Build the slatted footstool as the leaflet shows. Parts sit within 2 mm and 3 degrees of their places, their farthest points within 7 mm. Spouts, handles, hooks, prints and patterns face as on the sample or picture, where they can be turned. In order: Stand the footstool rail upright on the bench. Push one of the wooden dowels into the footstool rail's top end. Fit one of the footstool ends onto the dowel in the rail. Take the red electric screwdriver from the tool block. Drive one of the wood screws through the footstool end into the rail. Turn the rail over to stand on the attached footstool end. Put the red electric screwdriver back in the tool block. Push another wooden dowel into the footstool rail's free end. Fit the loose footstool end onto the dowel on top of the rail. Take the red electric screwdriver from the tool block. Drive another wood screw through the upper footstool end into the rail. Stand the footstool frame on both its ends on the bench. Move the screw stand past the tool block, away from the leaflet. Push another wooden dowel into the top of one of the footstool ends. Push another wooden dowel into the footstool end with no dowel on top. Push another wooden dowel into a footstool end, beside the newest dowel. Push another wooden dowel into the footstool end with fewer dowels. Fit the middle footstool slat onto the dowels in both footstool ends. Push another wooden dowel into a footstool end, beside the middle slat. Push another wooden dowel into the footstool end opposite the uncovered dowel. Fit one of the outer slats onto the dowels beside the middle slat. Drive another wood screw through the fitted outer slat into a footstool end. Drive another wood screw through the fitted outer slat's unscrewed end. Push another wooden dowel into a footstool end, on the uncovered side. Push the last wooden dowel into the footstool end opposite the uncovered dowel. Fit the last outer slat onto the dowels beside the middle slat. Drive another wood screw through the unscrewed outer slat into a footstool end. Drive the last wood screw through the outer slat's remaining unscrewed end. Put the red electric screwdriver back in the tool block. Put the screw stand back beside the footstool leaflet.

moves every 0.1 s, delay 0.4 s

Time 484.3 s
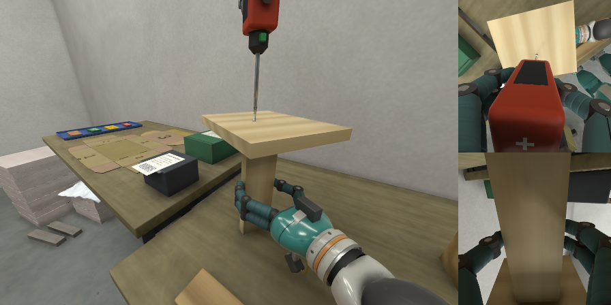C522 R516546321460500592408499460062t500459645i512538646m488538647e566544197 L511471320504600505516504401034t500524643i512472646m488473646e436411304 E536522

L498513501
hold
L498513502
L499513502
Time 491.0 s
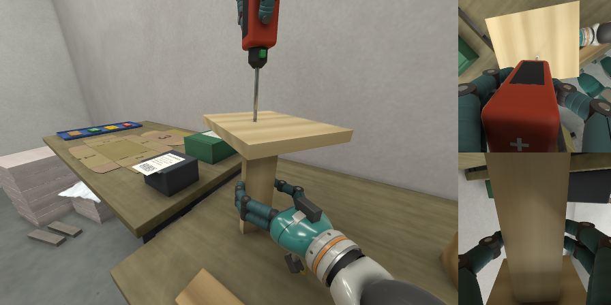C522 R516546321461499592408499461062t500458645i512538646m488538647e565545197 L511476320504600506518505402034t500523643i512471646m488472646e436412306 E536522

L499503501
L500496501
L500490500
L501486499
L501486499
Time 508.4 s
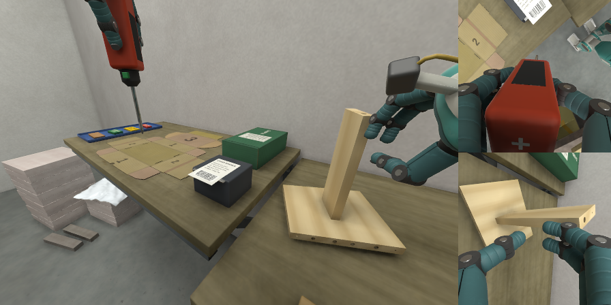C522 R556519305506561579532424556020t500481641i512518643m488518644e607497209 L457482327503600504516504401034t500523643i512471647m488471647e388438297 E536522

R500497501499502502500t500505499i500496499m500496499
R500494503498505505500t500501500i500499500m500499500
R500490505497508508500t500507499i500495499m500495499
R501489506496511511500t500500501i500499500m500500501
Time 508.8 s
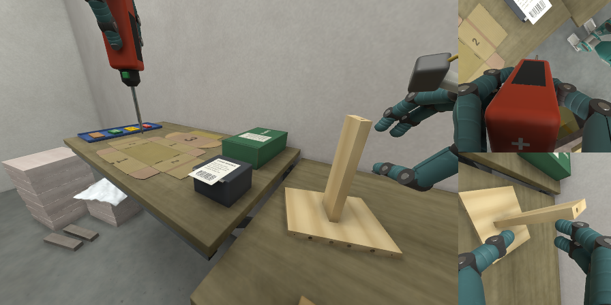C522 R558519305504558582540424551049t500466645i512533647m488532647e608499205 L457482327503600504516504401034t500523643i512471647m488471647e388438297 E536522

R501486507496513513500
R501486507496513513500
R501487507496513512500
R501487507496513512500t500499500
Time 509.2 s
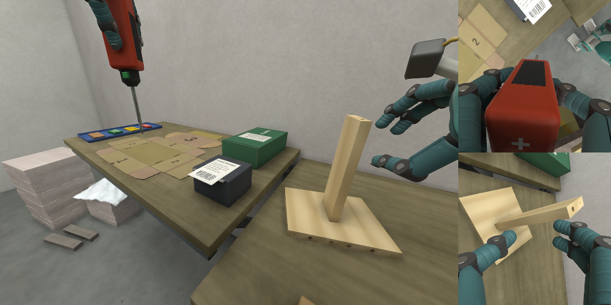C522 R558517306505560580547428551044t500469645i512530646m488530646e607499208 L457482327503600504516504401034t500523643i512471647m488471647e388438298 E536522

R501488508496513512500
R501489509496514512500
R501491510496514511500
R501492510496514511500
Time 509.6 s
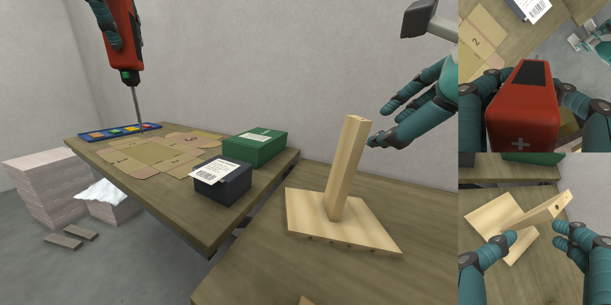C522 R559511309508567574571444543042t500470646i512529646m488530647e603498215 L457482327503600504516504401034t500523643i512471647m488471647e388438297 E536522

R502493511497514511500e490493516
R502494512497515511500
R501496513497515510500
R502497514496515510500
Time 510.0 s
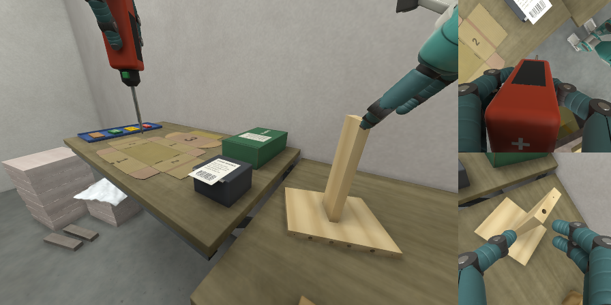C522 R559507313510573568587461530043t500469646i512529646m488530647e599496222 L457482327503600504516504401034t500523643i512471647m488471647e388438297 E536522

R502498514496515510500
R502499514497515510500
R502499515497515509500
R502500515497515509500
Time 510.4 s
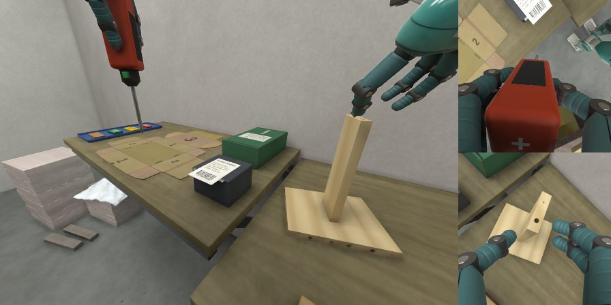C522 R560504318511578561597477511043t500469646i512529646m488530647e594494229 L457482327503600504516504401034t500523643i512471647m488471647e388438298 E536522

R502499513497513508500
R502500510498511507500
R501499506499507504500
hold
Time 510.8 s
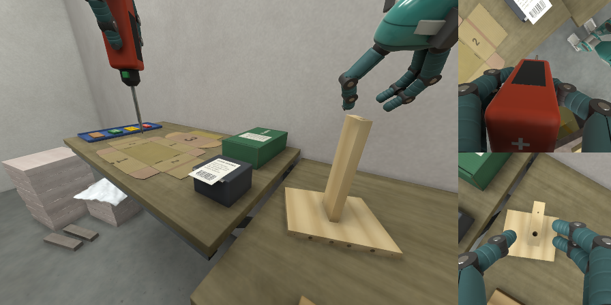C522 R561504323512583555599491493043t500469646i512529646m488530647e587492236 L457482327503600504516504401034t500523643i512471647m488471647e388438297 E536522

hold
hold
R500505501
R500511502
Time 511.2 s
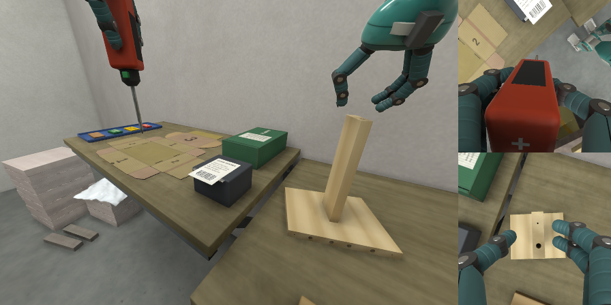C522 R562504329512587548597502474043t500469646i512529646m488530647e583490240 L457482327503600504516504401034t500523643i512471647m488471647e388438297 E536522

R500517502
R501520501
R501519501e502509495
R500517500e502507495
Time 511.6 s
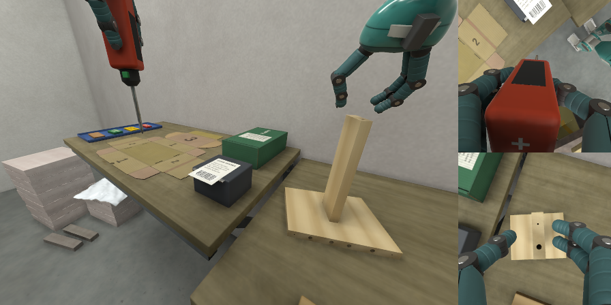C522 R561505329512587549597502474043t500469646i512529646m488530647e582490240 L457482327503600504516504401034t500523643i512471647m488471647e388438297 E536522

R500511500
R500508500
R500504500
hold
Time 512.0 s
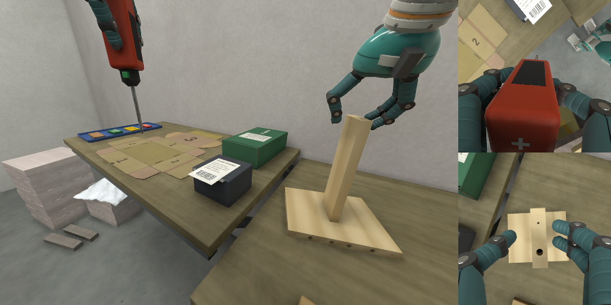C522 R562513330512587548597501474043t500469646i512529646m488530647e582494239 L457482327503600504516504401034t500523643i512471647m488471647e388438298 E536522

hold
hold
hold
R500500499501500500500t500506500i500496501m500494500
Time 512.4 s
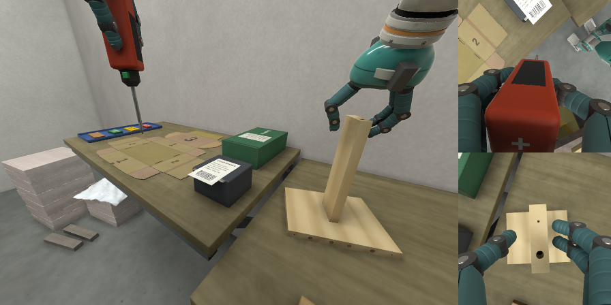C522 R562516330512587549597502474043t500469646i512529646m488530647e582496238 L457482327503600504516504401034t500523643i512471647m488471647e388438297 E536522

hold
R501500499i500495500m500494499
Rt500506500i500494500m500494500
Rt500506500i500494500m500494500
Rt500506500i500495500m500495500
Rt500506500i500494500m500494500
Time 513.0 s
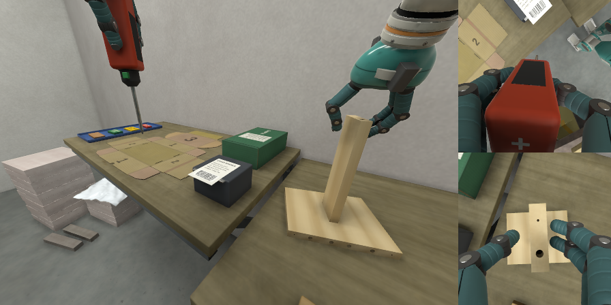C522 R562516329512586549597502474035t500474646i512526647m488525647e583497238 L457482327503600504516504401034t500523643i512471647m488471647e388438297 E536522

Rt500506500i500494500m500494500
Rt500506500i500494500m500499500
Rt500506500i500500499
Rt500505498i500495498m500495498
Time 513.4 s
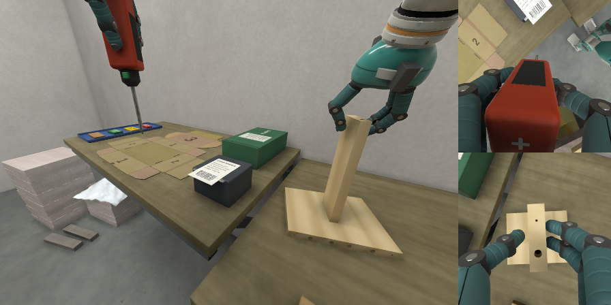C522 R562516329512586549597502474023t500480646i512520647m488520647e583496238 L457482327503600504516504401034t500523643i512471647m488471647e388438297 E536522

Rt500514493i500487495m500486495
Rt500522487i500479491m500479491
Rt500525486i500478491m500478491
hold
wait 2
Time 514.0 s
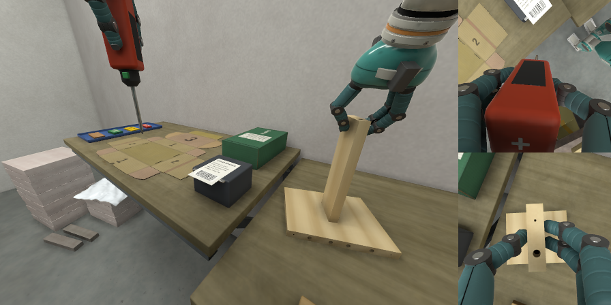C522 R562516329512586549597502474013t500486645i512516647m488516647e583496238 L457482327503600504516504401034t500523643i512471647m488471647e388438297 E536522

hold
hold
R500498499
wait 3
R499498500e490510502
Re480520504
Re475523505
Re474521505
Re473518505
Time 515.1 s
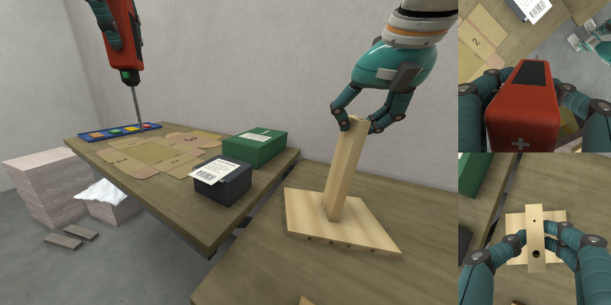C522 R562516329512586549597502474012t500486645i512515646m488515646e583496237 L457482327503600504516504401034t500523643i512471647m488471647e388438297 E536522

Re471515505
Re470513505
R499498499e473509504
R499497499e485504503
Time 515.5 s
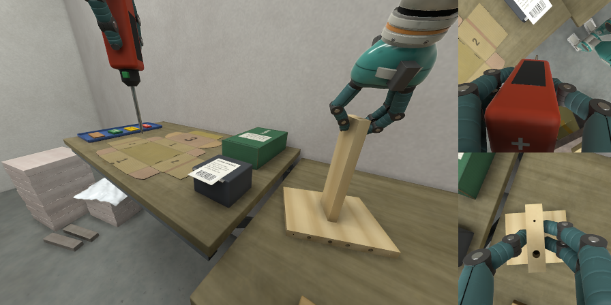C522 R562516329511586549597502474012t500486645i512515646m488515646e573505239 L457482327503600504516504401034t500523643i512471647m488471647e388438297 E536522

R500495499500501500500
R501493498500502500500
R503491497500505499500
R507492492500510499500 Lt500457472i500540483m500541482
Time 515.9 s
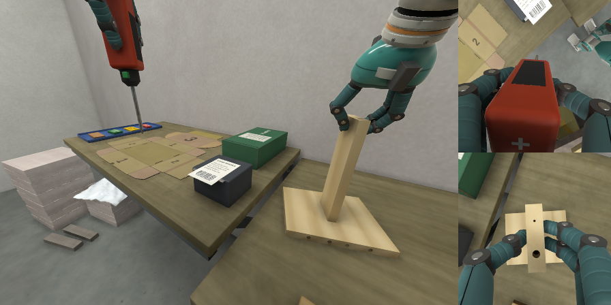C522 R562516329511586549597502474012t500486645i512515646m488515646e561511241 L457482327503600504516504401034t500523643i512471647m488471647e388438297 E536522

R509495489500513500500
R511498488500514500500
R511499488500515500500
R511498488500516500500
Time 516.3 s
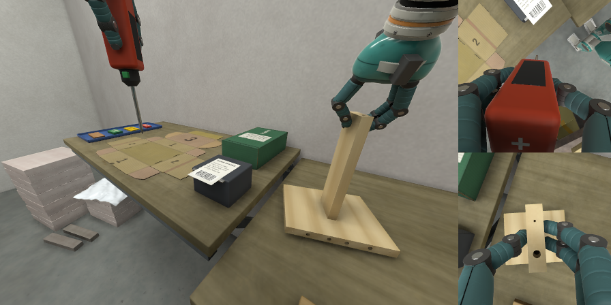C522 R563514329514586548595502470012t500486645i512515646m488515647e560511242 L457482327503600504516504401034t500523643i512471647m488471647e388438297 E536522

R510498488500515500500
R510498488500515499500
R511497489500515499500e493502501
R511497489500515500500e474504504
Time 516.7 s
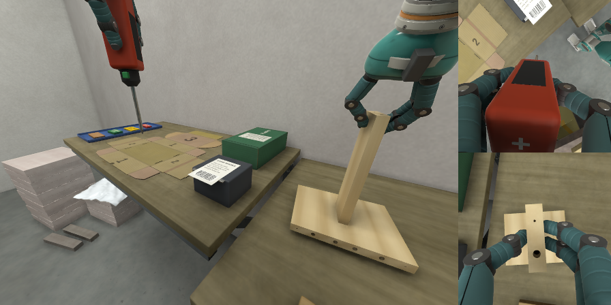C522 R567514324523587544587501451012t500486645i512515646m488515647e559512241 L457482327503600504516504401034t500523643i512471647m488471647e388438297 E536522

R511499489499515500500e468504505
R510499488499515500500e473501504
R510498489499515500500e480499503
R511498489500515499500e483498503
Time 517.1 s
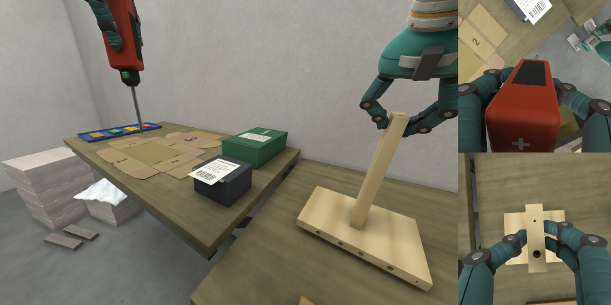C522 R572513319532586539576501435012t500486645i512515646m488515647e558513241 L457482327503600504516504401034t500523643i512471647m488471647e388438297 E536522

R511498489500515499500e486498503
R510498489500515499500e489497503
R511497489499515500500e491495503
R511498489499515500500e493495503
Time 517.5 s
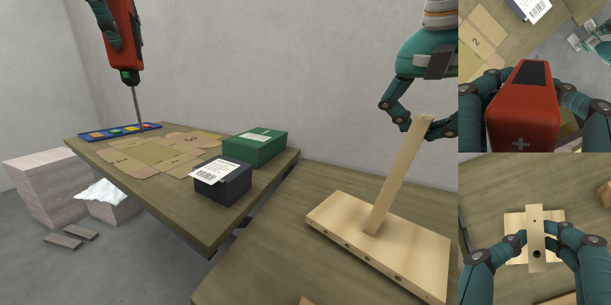C522 R577514314539587530559501419012t500486645i512515646m488515647e546514243 L457482327503600504516504401034t500523643i512471647m488471647e388438297 E536522

R510499489500514499500e495496502
R509500490500513499500e496497502
R507500493500510500500e498497502
R504502497e499499500
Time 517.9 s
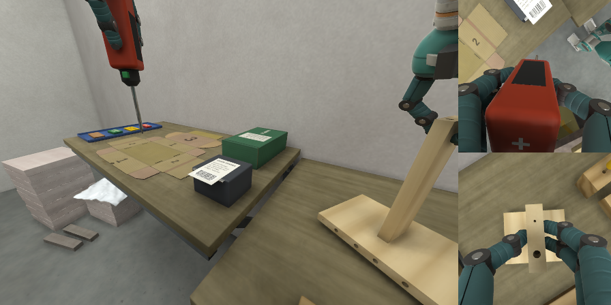C522 R583513309546587518537500407012t500486645i512515646m488515647e541512244 L457482327503600504516504401034t500523643i512471647m488471647e388438297 E536522

R501500499
hold
R499500499
R499499500
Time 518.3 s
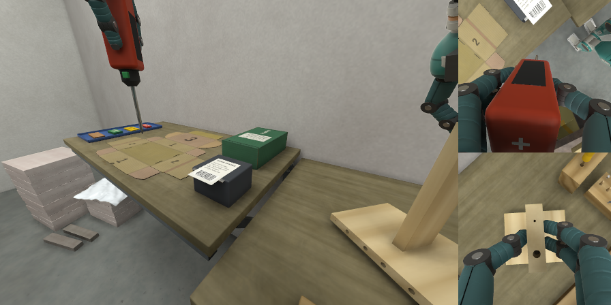C522 R587514305549587510520500402012t500486645i512515646m488515647e540511245 L457482327503600504516504401034t500523643i512471647m488471647e388438297 E536522

hold
hold
hold
hold
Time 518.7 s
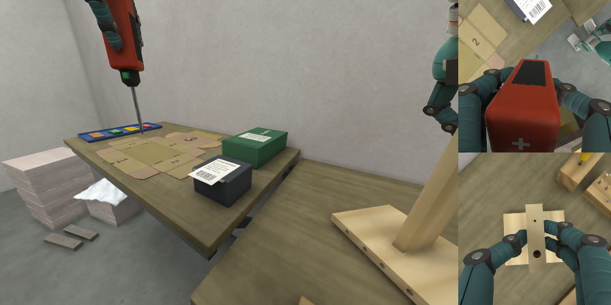C522 R588515304549587508518499402012t500486645i512515647m488515647e540512245 L457483327503600504516504401034t500523643i512471647m488471647e388438297 E536522

hold
hold
hold
hold
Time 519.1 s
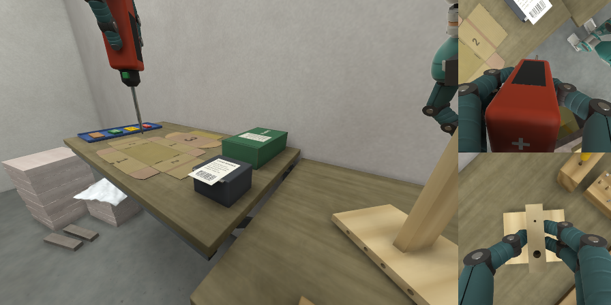C522 R588515305549587508518499402012t500486645i512515647m488515647e539512245 L457482327503600504516504401034t500523643i512471647m488471647e388438297 E536522

R500499499
R500502499
R499504500
R499504500
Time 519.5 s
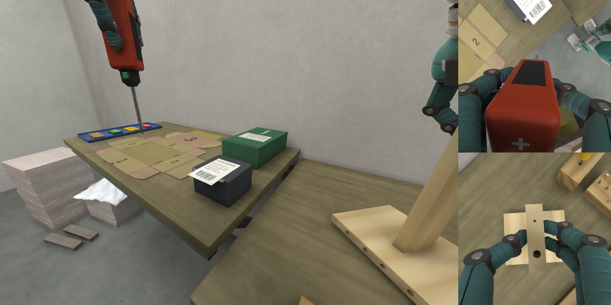C522 R588515305549587508518499402012t500486645i512515647m488515647e539512245 L457482327503600504516504401034t500523643i512471647m488471647e388438297 E536522

R499503500
R499504499
R500505499
hold
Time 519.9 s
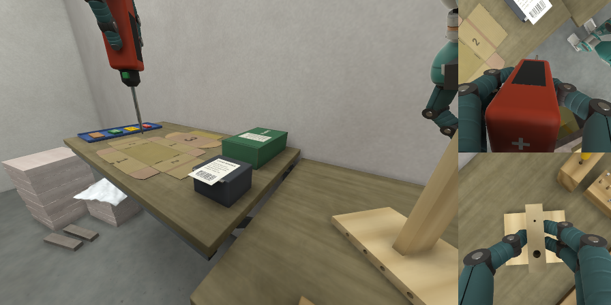C522 R588517305549587508518499402012t500486645i512515647m488515647e539512245 L457483327503600504516504401034t500523643i512471647m488471647e388438297 E536522

hold
hold
Rt500518491i500484493m500484493
R500503500t500506497i500494498m500494498
